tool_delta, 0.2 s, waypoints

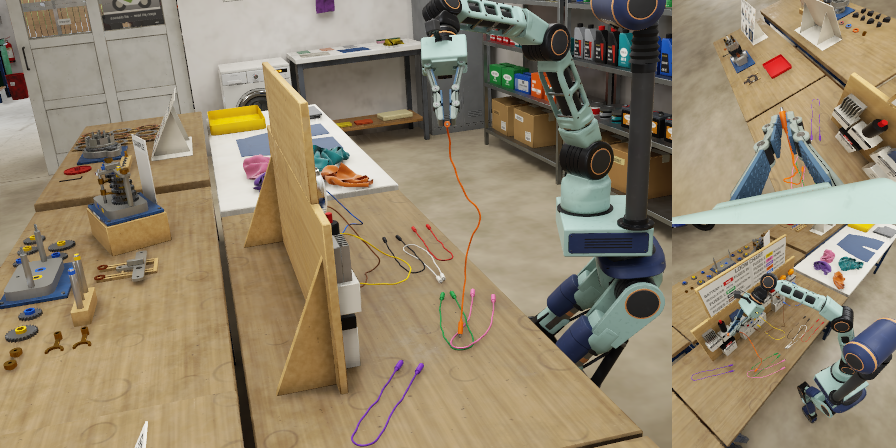R 197 312 1436, -10 68 -72, -99 0 13, 10. Base. Camera 855, -3 34 94, 100 10 0

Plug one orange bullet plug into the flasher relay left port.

R500500500501501500490 B499500500
